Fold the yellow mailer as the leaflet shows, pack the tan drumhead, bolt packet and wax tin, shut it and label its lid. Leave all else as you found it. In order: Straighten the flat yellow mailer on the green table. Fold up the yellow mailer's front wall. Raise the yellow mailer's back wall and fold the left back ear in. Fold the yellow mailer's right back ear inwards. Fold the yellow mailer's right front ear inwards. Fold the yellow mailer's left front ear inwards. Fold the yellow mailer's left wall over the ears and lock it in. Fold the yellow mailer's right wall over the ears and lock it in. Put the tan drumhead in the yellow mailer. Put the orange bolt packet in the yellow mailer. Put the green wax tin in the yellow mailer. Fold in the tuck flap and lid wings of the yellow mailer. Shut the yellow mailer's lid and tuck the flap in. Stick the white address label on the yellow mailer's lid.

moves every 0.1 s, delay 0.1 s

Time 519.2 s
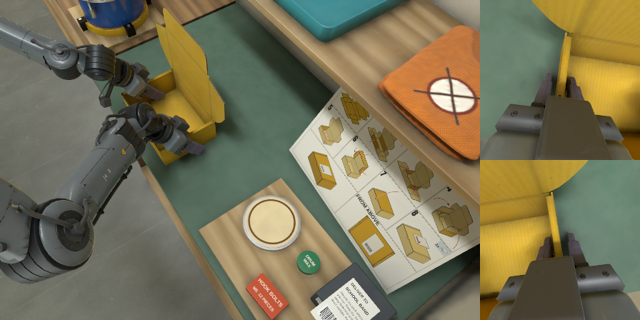C560 R472705382549584523556490418032e436619288 L440705428544584531554502416032e333626427

R499478501505500502500 L501477499e494497509
R499476500504500503500 L501475498499499500500
R495472494500500506500 L499471492496498504500
R492469485495500510495 L494469482493499509495
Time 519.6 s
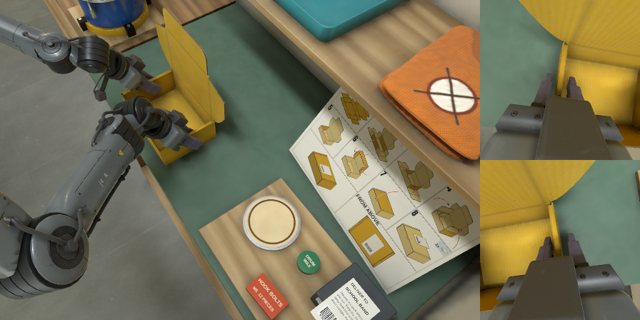C560 R470693381543586527556498417032e435617280 L439693426542586529556500417032e331625429

R487472477492500512500 L490472473492500512500
R481477472492500513481 L485477466492500512481
R474486466492500511500 L480486458493500511500
R469495462492500510480 L477494452493500510485
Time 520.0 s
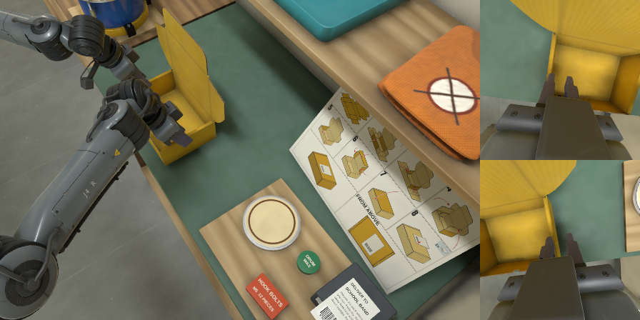C560 R464683371529594518557499418014e415623277 L434683414529594519556500417013e331627423

R468498462493500510500 L477498450493500510500
R468499466494500509500 L478498454494500509500
R480500479495500505500 L486499472497500506500
R493501493 L496500491
